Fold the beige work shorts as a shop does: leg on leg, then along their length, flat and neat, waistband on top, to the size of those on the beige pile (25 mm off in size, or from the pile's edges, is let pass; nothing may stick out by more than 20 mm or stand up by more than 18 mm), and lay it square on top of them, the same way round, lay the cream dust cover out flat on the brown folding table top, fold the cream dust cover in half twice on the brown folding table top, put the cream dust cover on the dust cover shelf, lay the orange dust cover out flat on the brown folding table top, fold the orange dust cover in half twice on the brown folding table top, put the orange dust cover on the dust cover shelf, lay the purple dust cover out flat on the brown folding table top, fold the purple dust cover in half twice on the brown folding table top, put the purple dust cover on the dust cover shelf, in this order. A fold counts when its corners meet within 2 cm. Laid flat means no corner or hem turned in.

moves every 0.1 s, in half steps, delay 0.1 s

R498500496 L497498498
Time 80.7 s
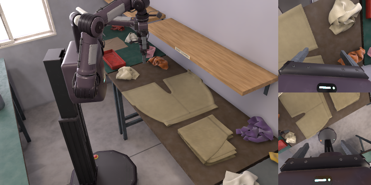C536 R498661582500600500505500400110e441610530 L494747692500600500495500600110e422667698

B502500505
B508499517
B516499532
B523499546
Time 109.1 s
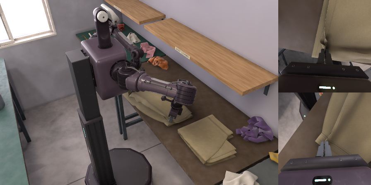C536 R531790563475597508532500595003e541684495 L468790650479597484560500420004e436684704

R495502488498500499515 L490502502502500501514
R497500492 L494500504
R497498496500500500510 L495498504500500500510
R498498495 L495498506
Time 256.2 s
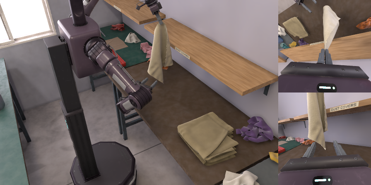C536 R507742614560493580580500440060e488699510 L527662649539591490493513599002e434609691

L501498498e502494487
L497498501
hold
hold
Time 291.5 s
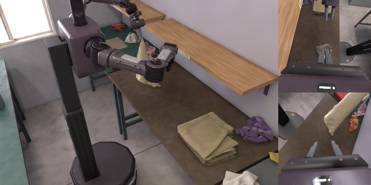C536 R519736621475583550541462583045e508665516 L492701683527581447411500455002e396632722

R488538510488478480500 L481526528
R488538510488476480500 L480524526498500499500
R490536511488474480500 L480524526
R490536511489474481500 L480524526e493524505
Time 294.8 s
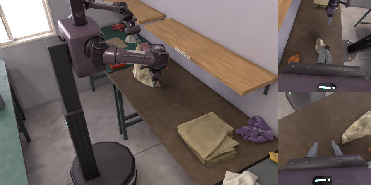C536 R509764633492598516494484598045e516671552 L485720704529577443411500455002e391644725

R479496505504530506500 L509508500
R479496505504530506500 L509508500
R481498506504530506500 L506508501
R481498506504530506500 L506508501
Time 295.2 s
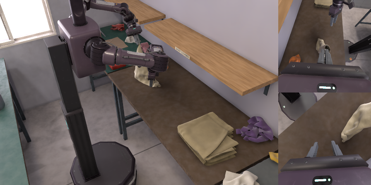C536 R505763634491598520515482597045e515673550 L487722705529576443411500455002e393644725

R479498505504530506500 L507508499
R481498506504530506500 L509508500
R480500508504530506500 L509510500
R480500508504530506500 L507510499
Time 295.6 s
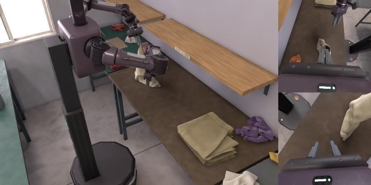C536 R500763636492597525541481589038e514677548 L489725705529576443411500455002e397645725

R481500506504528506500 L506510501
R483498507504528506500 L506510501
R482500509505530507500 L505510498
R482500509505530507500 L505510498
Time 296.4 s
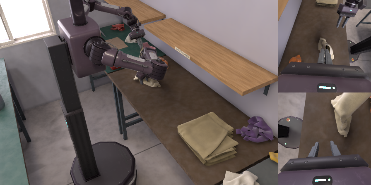C536 R493764641495594534578482560038e512683546 L493731706530576442411500455002e401647725

R482498509506528505500 L505510496498500499500
R483500507505530507500 L505512496
R485502508505530507500 L504512497
R485502508506528505500 L504510497
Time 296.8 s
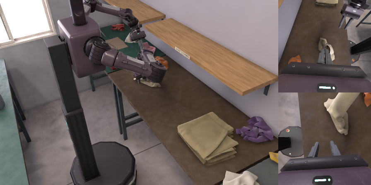C536 R489764643499592538590485540038e510687546 L494734706530575441411500455002e404648725

R488500505505522503500 L502508496498500499500
R494500504504514502500 L502504496
R497500501
hold
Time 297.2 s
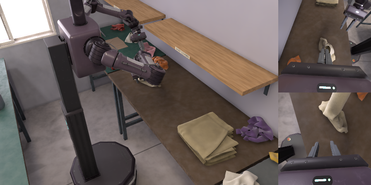C536 R487764645503591541596486526038e509689546 L495736706530574440411500455002e404649725

hold
hold
B500501500
L501498494 B500502500
L503498490 B500504500
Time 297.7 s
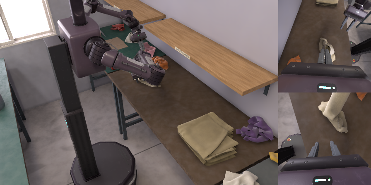C536 R487764645503591541596486526038e509689546 L495736706530574440411500455002e404649725

L504500488 B500506500
R498498499 L503500486 B500507500
L505498482 B500509500
L508498479 B500511500
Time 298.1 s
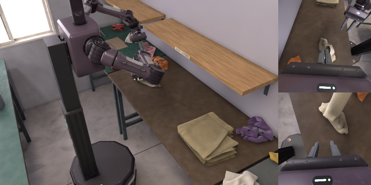C536 R486764648503591541595486526038e507689549 L495736706530574440411500455002e404650728

L510498476 B500512500
L511498474 B500512500
L512496472 B500513500
L513498471 B500515500
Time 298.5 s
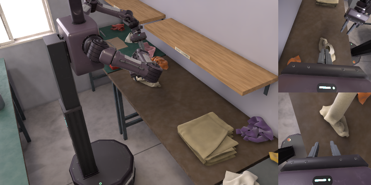C536 R484764653503591541595486526038e505689554 L495736706530574440411500455002e403650732

L513498471 B500516500
L511498470 B500516500
L513498471 B500515500
L514498469 B500515500
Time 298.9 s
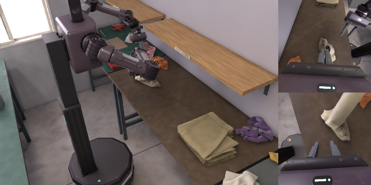C536 R481764658503591541595486526038e502689558 L495736706530574440411500455002e402651737

L514498469 B500516500
L513498471 B500516500
L510498471 B499515500
L509498473 B499513500
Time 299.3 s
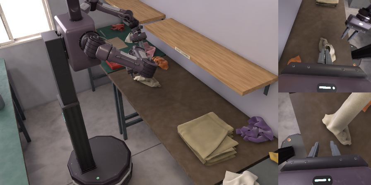C536 R477764665503591541595486526038e498689566 L495736706530574440411500455002e402652743

L511496474 B500513500
L511496474 B500512500
L508500479 B500510500
L506500483 B500508500
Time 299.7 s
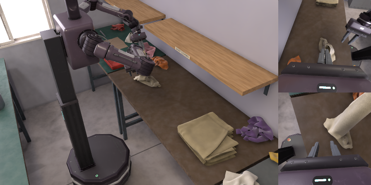C536 R475764670503591541595486526038e496689571 L495736706530574440411500455002e401652747

L506498483 B500507500
L503498486 B500506500
L500498491 B500504500
L500498496
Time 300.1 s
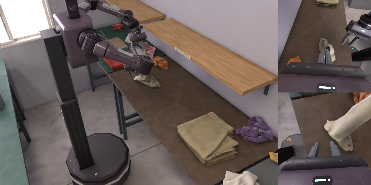C536 R473764672503591541595486526038e495689573 L495736706530574440411500455002e401652749

hold
hold
hold
L499498497
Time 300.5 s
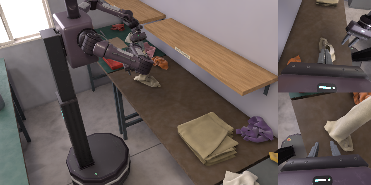C536 R473764672503591541595486526038e495689573 L495736706530574440411500455002e402652749

hold
hold
R495498504499506502500
R493500514500516504500
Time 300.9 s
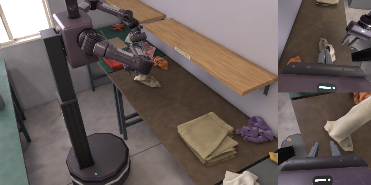C536 R473764673503591541596486525038e495689574 L495736706530574440411500455002e402652749

R490502524500524504500
R489504530497530505500
R490506533497532505500
R494508533500532504500
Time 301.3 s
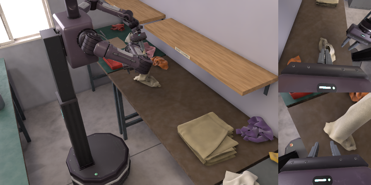C536 R471765679506592539599490506038e492693583 L495736706530574440411500455002e402652749

R495510531500532504500
R496510529497532505500
R498512530497532505500
R498516530498532504500
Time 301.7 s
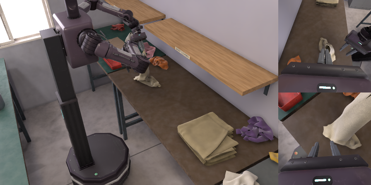C536 R471768686512593535598494482038e488698592 L495736706530574440411500455002e402652749

R498518530498532504500
R501518530498534504500e476510546
R505520530499534502500e477506545
R505522530499532502500
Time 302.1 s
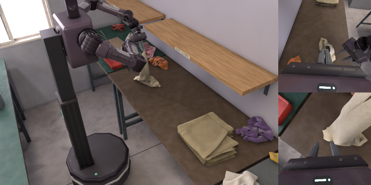C536 R471772694518594529590497457038e483701602 L495736706530574440411500455002e402652749

R508528529499532502500
R512534529497532501500
R515540528497532501500
R516542526497530501500
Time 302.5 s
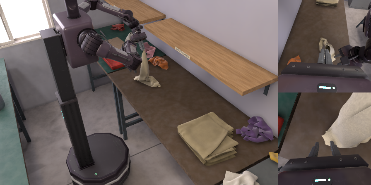C536 R473780701523595522577497436038e475703612 L495736706530574440411500455002e402652749

R512532520498524499500
R508518511501516498500
R504508502
hold
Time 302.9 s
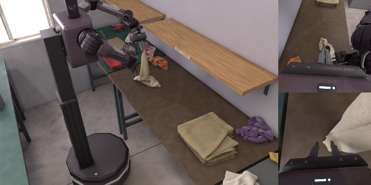C536 R476786705526595517566496425038e471703617 L495736706530574440411500455002e402652749

hold
hold
hold
hold
R499496497
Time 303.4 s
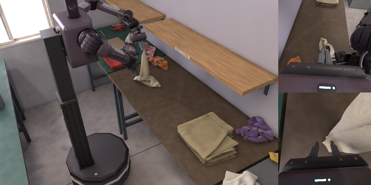C536 R476787705526595518566496425038e471703617 L495736706530574440411500455002e402652749

hold
hold
hold
R502502496
R502508496
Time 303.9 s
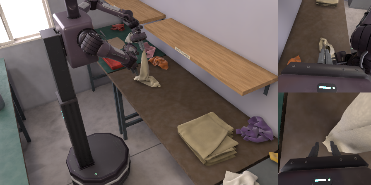C536 R476787705526595518566496425038e471703617 L495736706530574440411500455002e402652749

R501514498
R500518500
R501520498
R501520498500500500500
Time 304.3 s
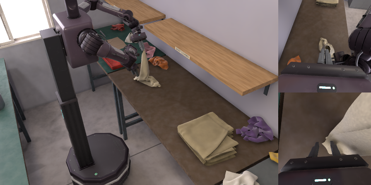C536 R477791705526595517566496425038e469703618 L495736706530574440411500455002e402652749

R501514498
R499508497
hold
hold
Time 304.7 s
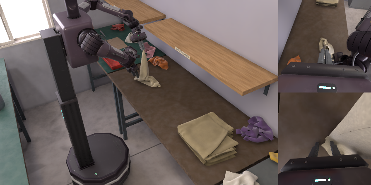C536 R477793706526595517566496425038e468704619 L495736706530574440411500455002e402652749

R500500496500500500494
hold
hold
R499500497500500500504
R499500497500500500493
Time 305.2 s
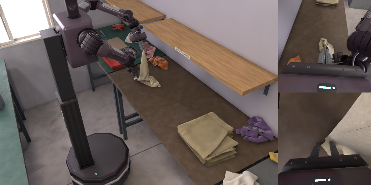C536 R477793705526595517566495425032e468704619 L495736706530574440411500455002e402652749

R502500496
R503500495502500501495
R504500493
R505500491500500500494
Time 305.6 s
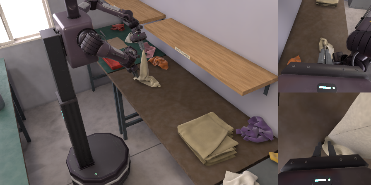C536 R477793705526595518566496425021e469704618 L495736706530574440411500455002e402652749

R505500491
R504500493500500500495
R505500491
R505502491500500500497
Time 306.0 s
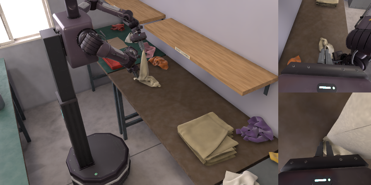C536 R478793704526595517566496425009e470704617 L495736706530574440411500455002e402652749

R505500491
R505502491
R505502491500500500495
R505502489
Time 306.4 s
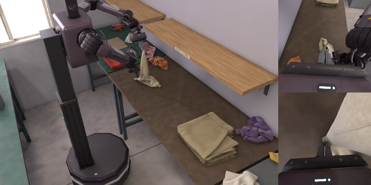C536 R479793703526595517566496425002e470704616 L495736706530574440411500455002e402652749

hold
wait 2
R501500494
R501496494
R501490494e505492503
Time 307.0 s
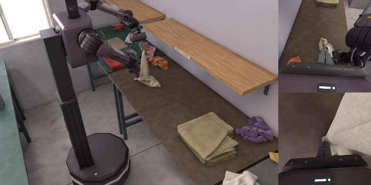C536 R480793702526595517566496425002e471704615 L495736706530574440411500455002e402652749

R499480493
R497472492
R498470490
R499470493
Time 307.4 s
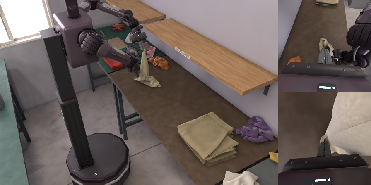C536 R480789701526595517566495425002e473703614 L495736706530574440411500455002e402652749

R498478495
R500486496
hold
R499496497
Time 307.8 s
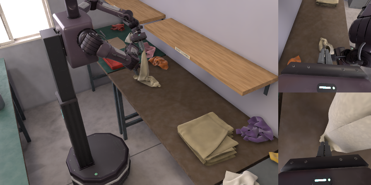C536 R480785700526595517566495425002e474703613 L495736706530574440411500455002e402652749

hold
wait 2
R496490489502494501500
R494478481504486500500
R494466472506478501500 L497496496
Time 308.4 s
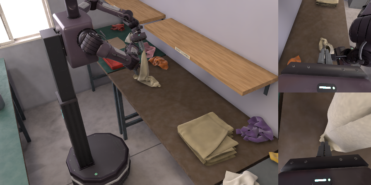C536 R479783699525595519568496427002e476703609 L495736706530574440411500455002e402652749

R491458464508472502500 L495494497
R493454461510468503500e543482441 L495494497
R496454460508468502500 L495494497
R498452459508468502500 L495492497
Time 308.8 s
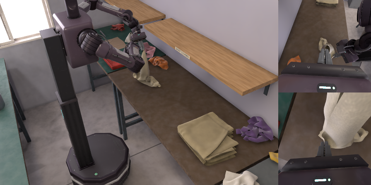C536 R478774692519593530583501444002e485700596 L494735706530574440411500455002e401652750

R499450457508468502500 L493490496
R499450454509470500500 L490488493
R499450453511470501500 L489486490
R502450452511468501500 L487482491
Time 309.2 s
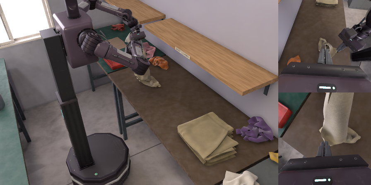C536 R478763683511591540594504465002e491696579 L493733705530574440411500455002e399651750

R505448451509468500500 L485478490
R506450449509470500500 L485478490
R507450450511472501500 L483478489
R507452450509474500500 L481476488
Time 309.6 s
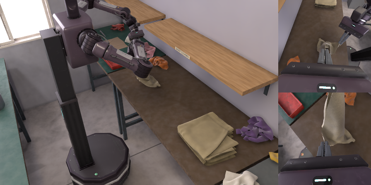C536 R479752672500588548599506488002e493689563 L490729704530574440411500455002e395649751

R509450451509474500500e500460437 L482474486
R511450452509476500500 L482474486
R513450453509478500500 L480476486
R514452451509478500500 L479476485
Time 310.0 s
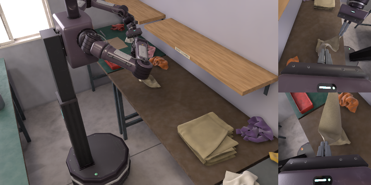C536 R481741661491584553600506508002e492681548 L486723701530575441411500455002e390648752

R516450452509480500500 L477474484
R516450452509482500500 L475472483
R513450453509482500500 L474472480
R516452452507482499500 L472472479
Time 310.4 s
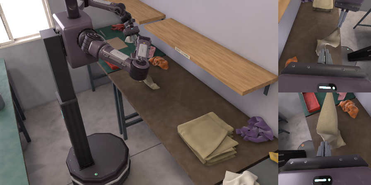C536 R485730650483580557597504523002e487673536 L481718698530575441411500455002e385647753

R517454453507482499500 L471474478
R517454453506484501500 L471474478
R518454451506486501500 L471474478
R520452452507488499500 L469476477
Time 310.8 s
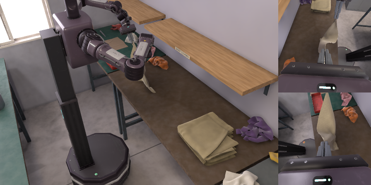C536 R489720640476577558594503535002e482666527 L475712693530575441411500455002e379646753

R519452454504488500500 L469478477
R519452454504490500500 L467478477
R518456455504492500500 L466480478
R514468464503494499500 L472486481
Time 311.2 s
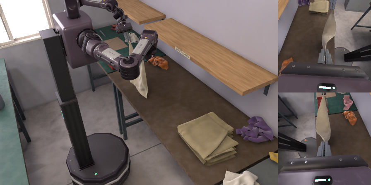C536 R494709629471575560590500543002e477661521 L468707688530575441411500455002e374647753

R508480479503496499500 L481490488
R502490492 L491494495
R501496498
hold
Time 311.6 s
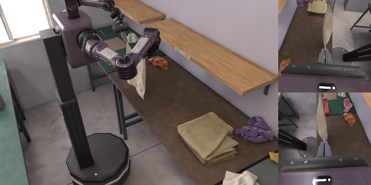C536 R496705625470574560589500545002e476660520 L465706686530575441411500455002e372647753

hold
hold
hold
R496500500
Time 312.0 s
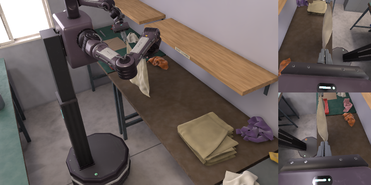C536 R496705625470574560589500545002e476660520 L465706686530575440411500455002e372647753

R496502500
hold
hold
hold
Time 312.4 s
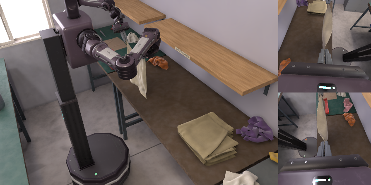C536 R496706625470574560589500545002e475660520 L465706686530575440411500455002e372647753

hold
hold
hold
hold
